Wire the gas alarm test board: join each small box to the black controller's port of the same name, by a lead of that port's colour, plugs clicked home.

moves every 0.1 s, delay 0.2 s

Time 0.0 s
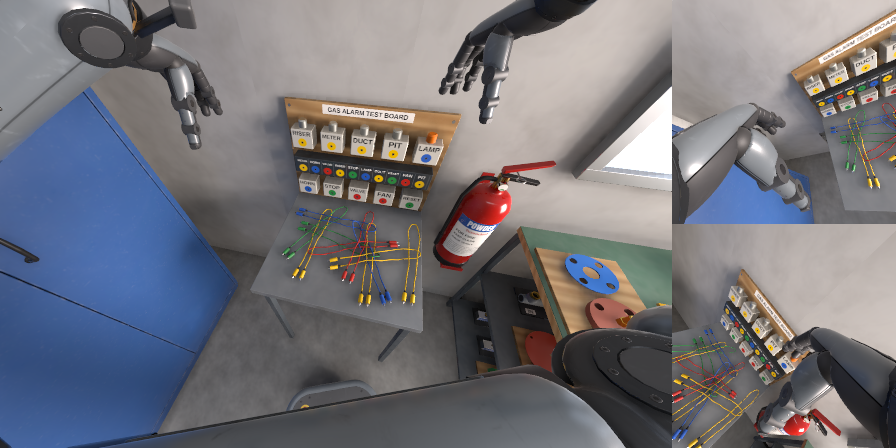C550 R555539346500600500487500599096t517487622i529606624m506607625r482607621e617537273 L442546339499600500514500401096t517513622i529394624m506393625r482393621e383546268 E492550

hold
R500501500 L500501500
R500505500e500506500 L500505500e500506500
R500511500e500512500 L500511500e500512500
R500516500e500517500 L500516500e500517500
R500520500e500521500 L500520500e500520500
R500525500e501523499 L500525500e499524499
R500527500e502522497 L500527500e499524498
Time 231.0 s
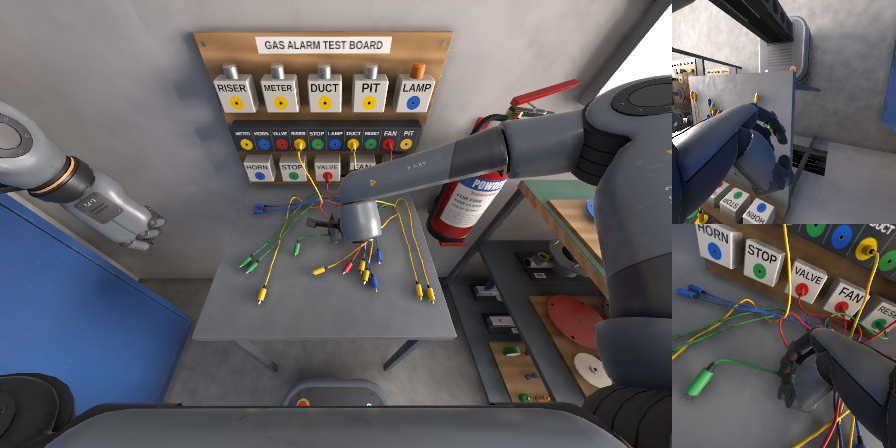C550 R498628342473596501512502599000t516542606i524548608m506545564r486543556e580532302 L408582315471572563437436544006t517470607i525437608m506456575r487460567e382517218 E500550

hold
hold
hold
Rt503511494i499489492r500500501
Rt502501498i500501497m500499505r500499504
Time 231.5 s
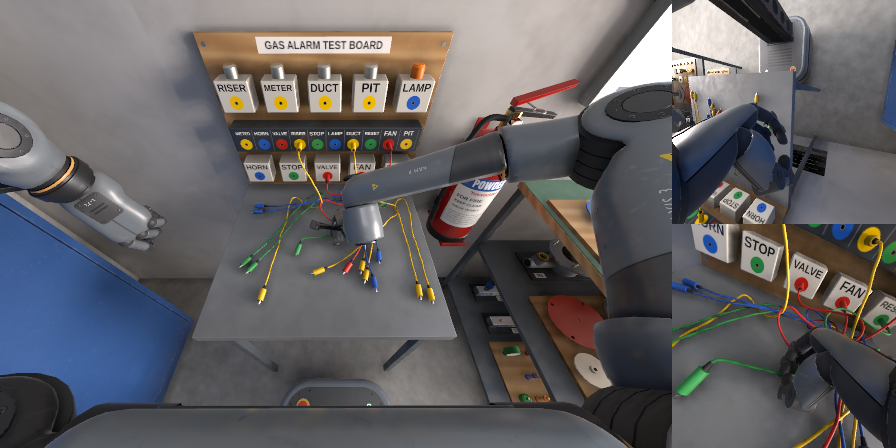C550 R499630342473596502512502599000t516542606i524548608m506545564r486543556e580533302 L408582315471572563437436544006t517470607i525437608m506456575r487460567e382517218 E500550

Rt501489500i501513500m500498508r500498508
R500500500t501484502i502518501m500500507r500500507
Rt502483503i502518502m500500506r500500506
Rt501491501i501509501m500500504r500499504
Rt500498500i500502500m500500503
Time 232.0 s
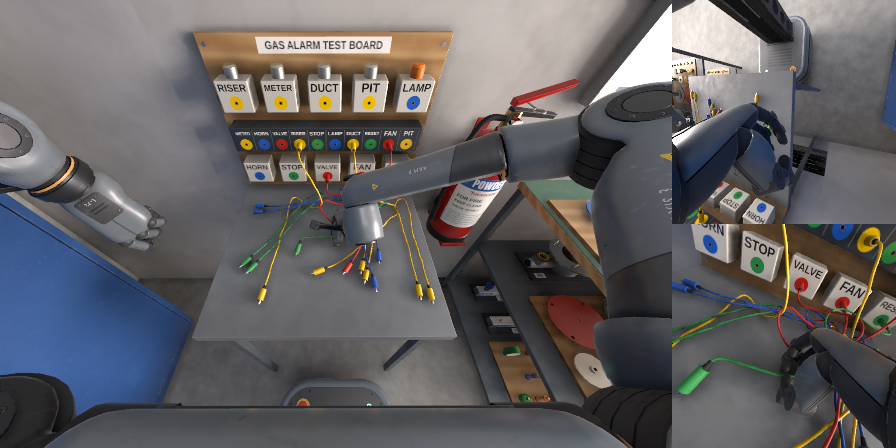C550 R499630342473596502512502599006t517531607i525562608m506544571r487542564e580533302 L408582315471572563437436544006t517470607i525437608m506456575r487460567e382517218 E500550

hold
R500497500
R500491500e500492498
R500483500e501486496
R500475500
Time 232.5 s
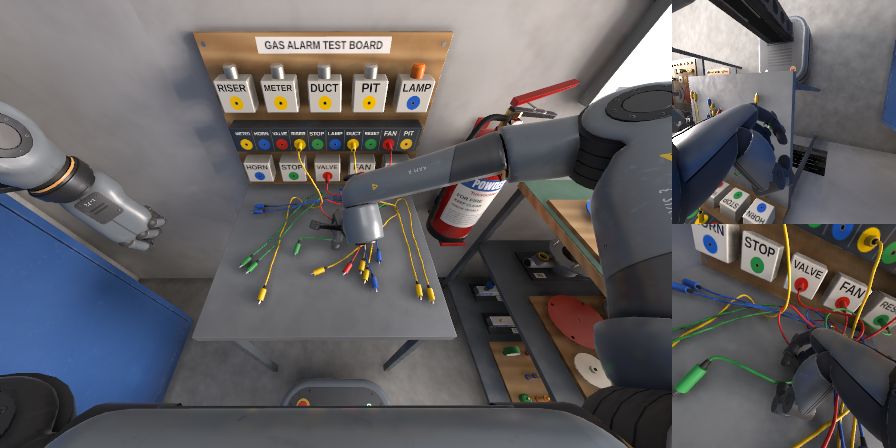C550 R499629342473596502512502599013t517526608i526567609m506544575r487540567e580531301 L408582315471572563437436544006t517470607i525437608m506456575r487460567e382517218 E500550

R500476500
hold
R500498500
hold
hold
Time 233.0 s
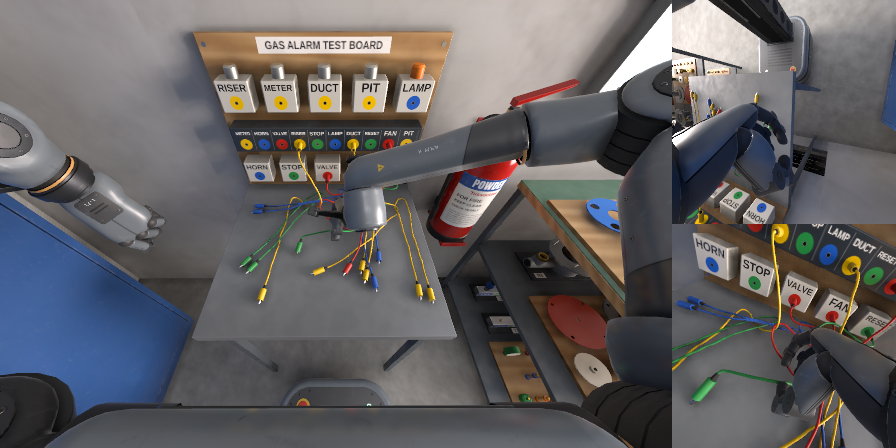C550 R499620342473596502512502599013t517526608i526567609m506544575r487540567e582526299 L408582315471572563437436544006t517470607i525437608m506456575r487460567e382517218 E500550

R505490499498504504500t500503500i500498500
R510481497496509509500t501504499i500496499m500500499r500500499
R516479495493515514500t500502500i500498500m500500501r500500499
R521481494489520519500t500501499i500498499m500499500
R524484493487524522500t501507497i500494497m500500498r500500498
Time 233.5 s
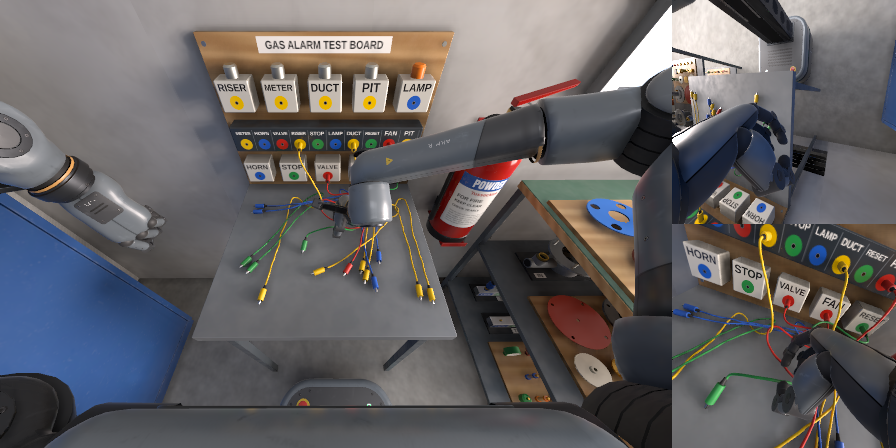C550 R501614342464593501521507598009t518529607i526564608m506544574r487540567e590524295 L408582315471572563437436544006t517470607i525437608m506456575r487460567e382517218 E500550

R525486492487527523500t499500500i500500501m500501500r500500501
R525487492486528522500t500503499i499496499m500500499r500500499
R524489491486528521500t499498502i500502502m500500502r500500501e526501471
R524491491486529521500t501502500i500497499m500499500
R523491490485530520500t500498501i500502501m500500501r500500501
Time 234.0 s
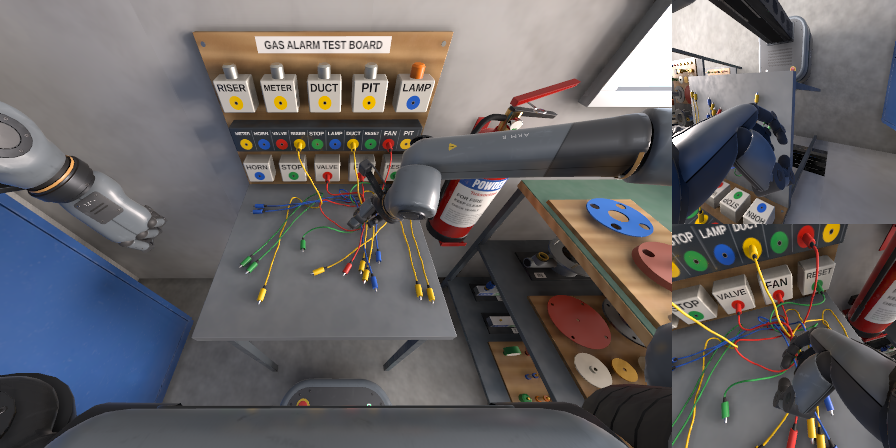C550 R514605338431572507553544572004t517532606i525561608m506544574r487540566e608526279 L408582315471572563437436544006t517470607i525437608m506456575r487460567e382517218 E500550

R522491490485530519500
R522492490485530518500i500502501
R522492490485531517500
R521492490486532516500
R520492490486532515500
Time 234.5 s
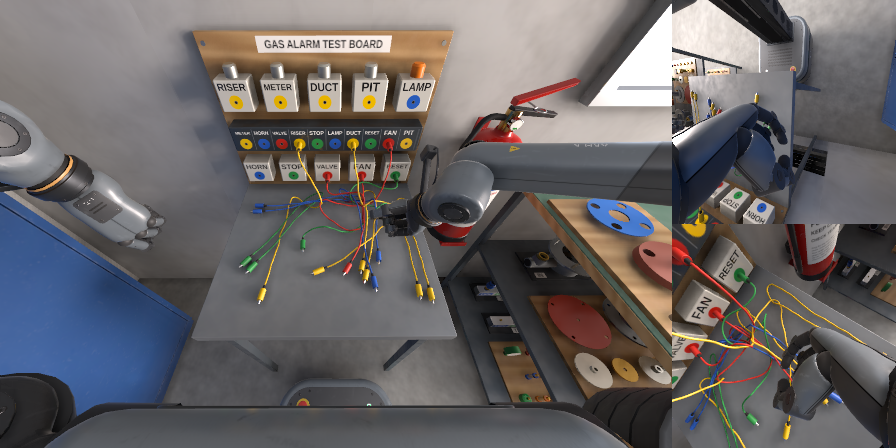C550 R526599333420548536557580521006t517530607i525562608m506544575r487540566e618527263 L408581315471572563437436544006t517470607i525437608m506456575r487460567e382517218 E500550

R520491490485532514500
R521491490485532514500
R521491490486533513500
R521491490486534512500
R522491490486534511500
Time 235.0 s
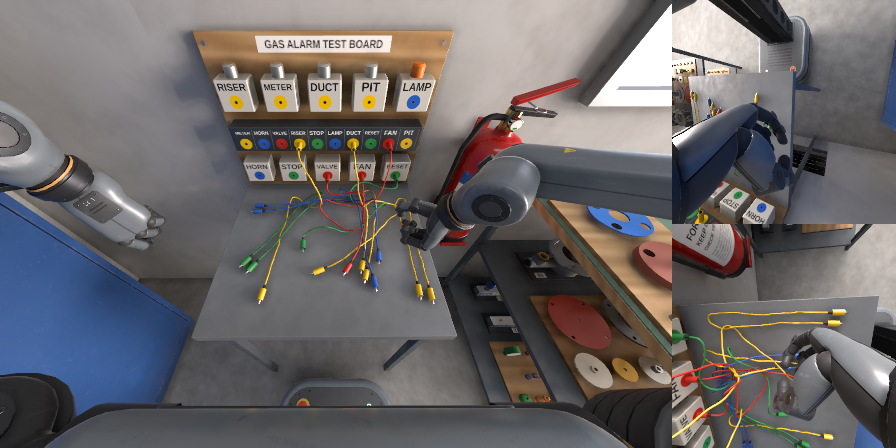C550 R538594328441542569528591468006t517530607i525562609m506544575r487540567e622527250 L408581315471572563437436544006t517470607i525437608m506456575r487460567e382517218 E500550

R522490490486534509500
R523489491486535509500
R525490491487535508500
R527489491488535506500
R528489491488535504500
